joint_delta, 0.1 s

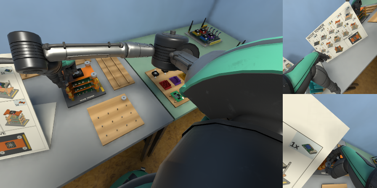R joints 74 37 -72 114 35 -108 96, 507 -124 120, 3 -1 -100, 83 -56 3, 16, tips 14 31 124, 23 62 125, 6 62 125, -10 41 60, -21 40 54. L joints 59 116 -50 126 115 -48 -17, 383 371 213, 0 0 -100, -88 48 0, 96, tips 15 12 123, 21 -106 124, 4 -106 125, -13 -107 122, -28 -104 102. Torso joints 238. Base. Head -46 46. Camera 111 -58 484, 39 -50 -78, -71 -70 9

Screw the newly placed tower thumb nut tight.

R512560491540525606386499t499500500i500501500m499500500r500500499l500501499 L501501501501501499501500 B500500500
